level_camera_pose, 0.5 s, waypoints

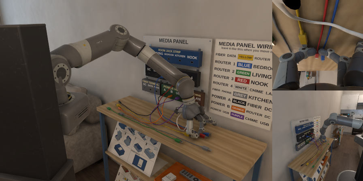R 306 576 945, 29 94 -20, 68 -5 73, 6, tips 0 -16 158, 30 122 160, 0 13 160, -30 120 161. Base. Camera 582, -1 33 95, 100 3 0
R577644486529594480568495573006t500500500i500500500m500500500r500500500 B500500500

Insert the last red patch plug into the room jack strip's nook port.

R577640486528594480568495573000t500517490i500488509m500476484r500485510
